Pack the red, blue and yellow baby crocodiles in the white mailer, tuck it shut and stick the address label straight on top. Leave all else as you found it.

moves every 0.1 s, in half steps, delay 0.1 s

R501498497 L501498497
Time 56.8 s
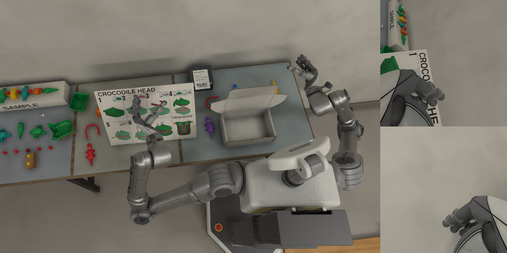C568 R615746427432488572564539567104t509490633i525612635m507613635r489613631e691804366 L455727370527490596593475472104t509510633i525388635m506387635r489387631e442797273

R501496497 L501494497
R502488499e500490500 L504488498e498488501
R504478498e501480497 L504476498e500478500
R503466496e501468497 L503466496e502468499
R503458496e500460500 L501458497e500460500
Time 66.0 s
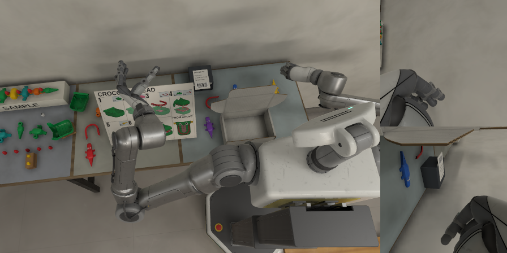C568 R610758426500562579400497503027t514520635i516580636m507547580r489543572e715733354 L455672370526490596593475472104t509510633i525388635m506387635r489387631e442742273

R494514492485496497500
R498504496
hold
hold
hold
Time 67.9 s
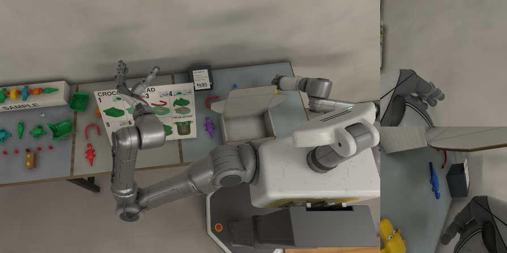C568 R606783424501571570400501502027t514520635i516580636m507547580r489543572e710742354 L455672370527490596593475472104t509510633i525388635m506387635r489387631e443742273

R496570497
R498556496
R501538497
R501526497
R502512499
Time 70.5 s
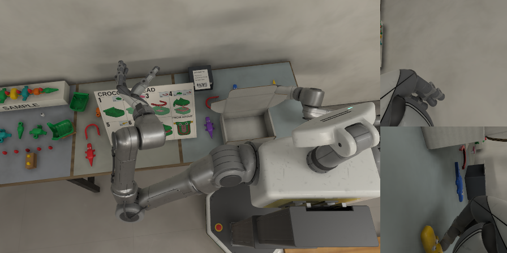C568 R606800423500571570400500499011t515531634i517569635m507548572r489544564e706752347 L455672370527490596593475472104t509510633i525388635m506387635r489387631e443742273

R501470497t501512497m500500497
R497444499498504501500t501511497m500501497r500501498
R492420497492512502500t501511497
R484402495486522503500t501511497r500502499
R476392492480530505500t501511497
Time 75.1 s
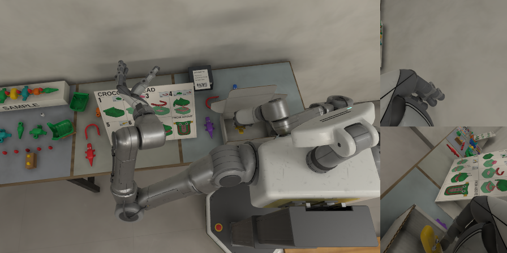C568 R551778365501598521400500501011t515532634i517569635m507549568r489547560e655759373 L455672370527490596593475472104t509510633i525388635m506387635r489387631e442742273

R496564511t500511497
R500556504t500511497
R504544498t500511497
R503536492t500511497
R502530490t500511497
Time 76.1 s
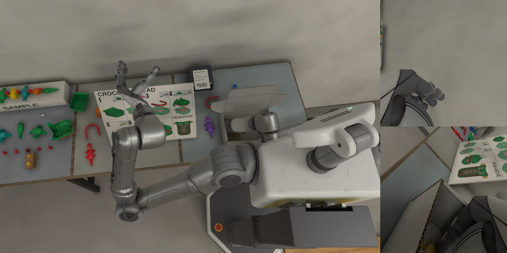C568 R549797366502597526400500507003t516537633i518563634m507549568r489547560e657768363 L455672370527490596593475472104t509510633i525388635m506387635r489387631e442742273

Rt500502499i500499500m500500502r500499503
Rt499499500i499503501m500499503r500499503
Rt498493501i499510502m500497505r500499505
Rt498489501i499514502m500499508r500499506
Rt498488501i499515501m500501505r500499506
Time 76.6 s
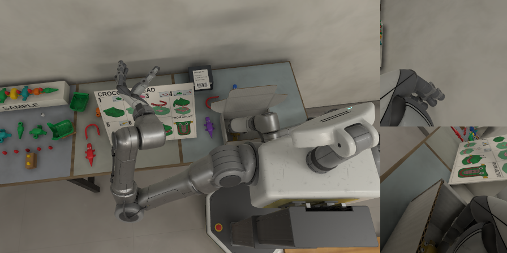C568 R549797366502597526400500507004t516535633i517564634m507546572r489545565e657768363 L455672370527490596593475472104t509510633i525388635m506387635r489387631e442742273

Rt498488501i500507500m500501504r500499504
Rt499494501i500502500
Rt500499500m500500502
Rt500501500
Rt500502500
hold
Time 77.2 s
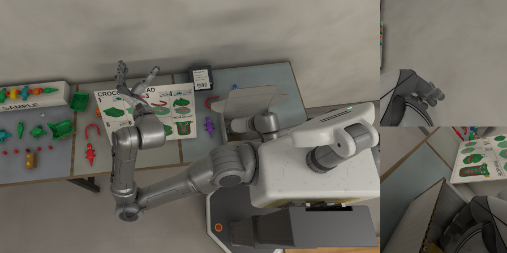C568 R549798366502597526400501507023t514523634i517578635m507547580r489544571e657769363 L455672370527490596593475472104t509510633i525388635m506387635r489387631e442742273

hold
R502484499t500497500i500503500
R501468497
R502444495
R502424490
R504406489498498501500
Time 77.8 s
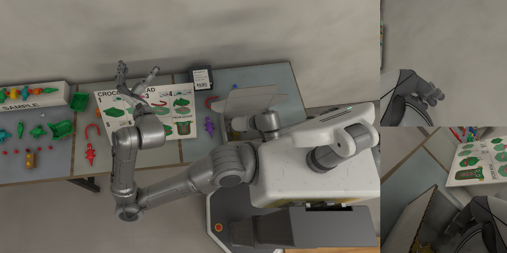C568 R549792365502597526400500507026t514521634i517580635m507547580r489544571e656767365 L455672370527490596593475472104t509510633i525388635m506387635r489387631e442742273

R508398489496494500500
R518392500490486498500
R528390511483476497500
R537390519478468496500
R541388524475464495500
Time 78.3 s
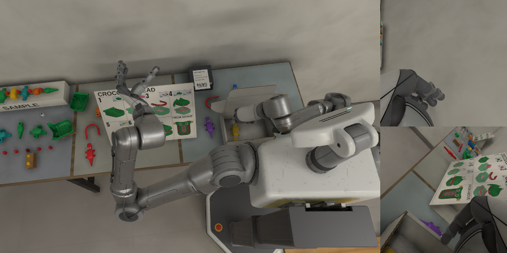C568 R552766365500598519400501497026t514521634i517580635m507547580r489544571e653754378 L455672370527490596593475472104t509510633i525388635m506387635r489387631e442742273

R542388526473464496500
R540388527473464496500
R541388528471464497500e515410535
R538388530471466497500e506422529
R527396545471472497500e489428526
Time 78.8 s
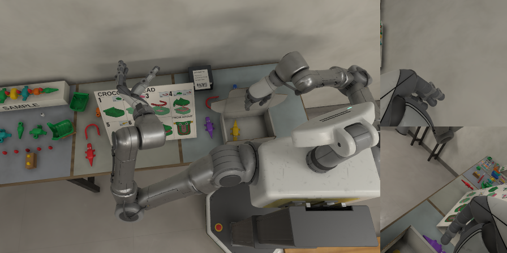C568 R562738371502600498406501465026t514521634i517580635m507547580r489544571e661728391 L455672370527490596593475472104t509510633i525388635m506387635r489387631e442742273

R512408563470484495500
R486444583474506493500
R464484597480524492500
R456522599487536493500
R458546595492540493500
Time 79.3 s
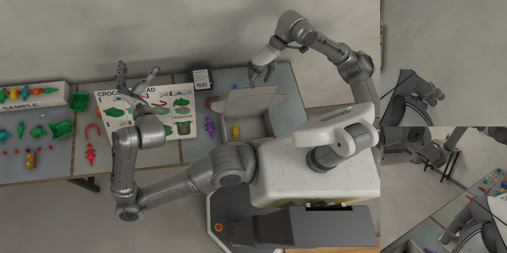C568 R562720388507597475408496460026t514521634i517580635m507547580r489544571e655714396 L455672370526490596593475472104t509510633i525388635m506387635r489387631e442742273

R467566586497538495500
R479582578503532496500
R491594567506526499500
R499602559507522501500
R502606553507518501500
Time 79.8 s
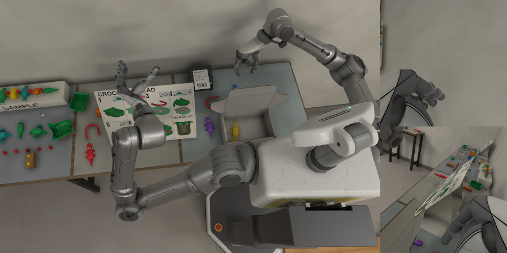C568 R554738409503595470401500488026t514521634i517580635m507547580r489544571e651720395 L455672370527490596593475472104t509510633i525388635m506387635r489387631e442742273

R506606551509516500500
R506598546509516500500
R506590542507516501500
R505568531504512500500
R504544521504506500500
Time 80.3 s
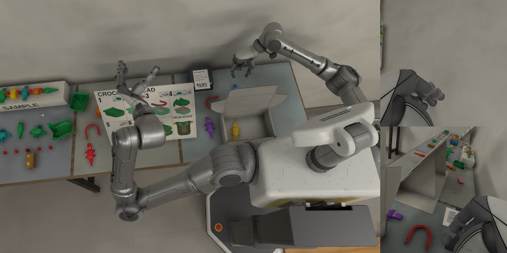C568 R554763422499596474400500503026t514521634i517580635m507547580r489544571e652732391 L455672370527490596593475472104t509510633i525388635m506387635r489387631e442742273

R502520508504504500500
hold
hold
hold
R503512496
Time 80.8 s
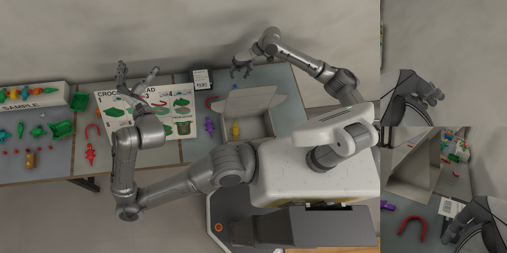C568 R554769425499597475400500506026t514521634i517580635m507547580r489544571e651734390 L455672370527490596593475472104t509510633i525388635m506387635r489387631e442742273

R502528495
R502552490
R500572487
R499584485
R499584485
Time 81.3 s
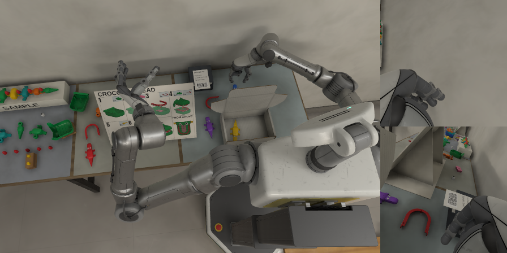C568 R554779424499597475400500506026t514521634i517580635m507547580r489544571e651740387 L455672370527490596593475472104t509510633i525388635m506387635r489387631e442742273

R500572487
R501558488
R502542490
R503528492
R502514495
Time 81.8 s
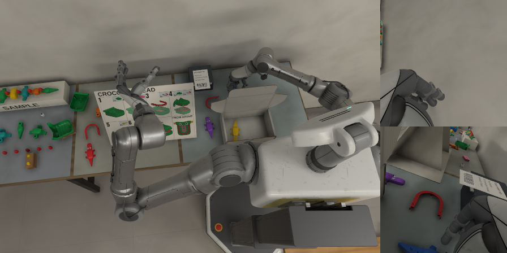C568 R553797421499597475400500506026t514521634i517580635m507547580r489544571e650748382 L455672370527490596593475472104t509510633i525388635m506387635r489387631e442742273

hold
hold
hold
R502498499500498500500t501504500i500497500
Rt501506500i500495500
hold
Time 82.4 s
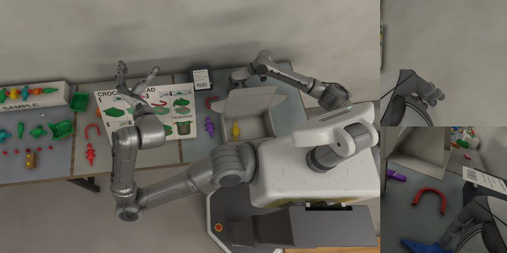C568 R553799421499597475400500506026t514522634i517580635m507547580r489544571e649749382 L455672370527490596593475472104t509510633i525388635m506387635r489387631e442742273

Rt501504500i500496500
Rt501504500i500496500
Ri500496500
Rt501504500i500495500
Rt501504500i500495500
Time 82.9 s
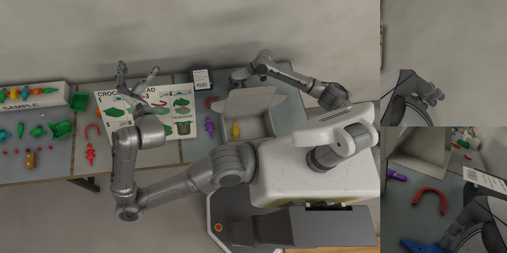C568 R553799421499597475400500505015t515529634i517573635m507547580r489544571e649749382 L455672370527490596593475472104t509510633i525388635m506387635r489387631e442742273

Rt500499500i500499500
Rt500504499i500496499r500500499
Rt501508498i501491498m500500497r500500497
Rt501512497i501489497
Rt501511497m500500496r500500497
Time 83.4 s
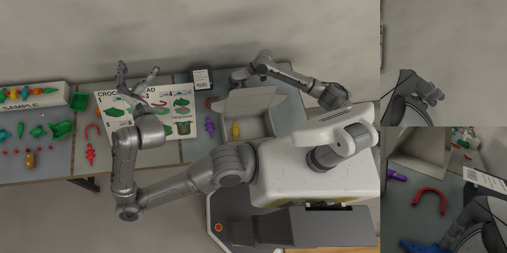C568 R553799421499597475400500505013t515530634i517571636m507547579r489544570e649749382 L455672370527490596593475472104t509510633i525388635m506387635r489387631e442742273

Rt501511497m500500497r500500497
Rt501511497m500500497r500500497
Rt501511498m500500497r500500497
R502496499t501511498m500500497r500501497
R502486499t501511498m500500497r500501497
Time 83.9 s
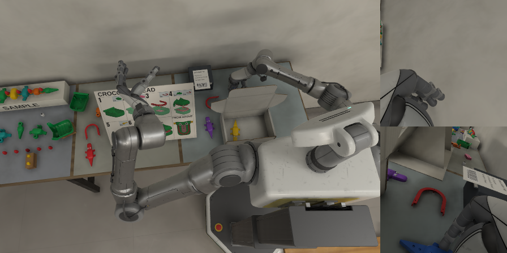C568 R553799421499597475400500505013t515530634i516571636m507547574r489544565e649749382 L455672370527490596593475472104t509510633i525388635m506387635r489387631e442742273

R504472498t501511497m500500497r500501497
R503448496
R500426496t501511497m500501497r500501498
R496406493t501511497
R495396491t501511497r500501499e507450528
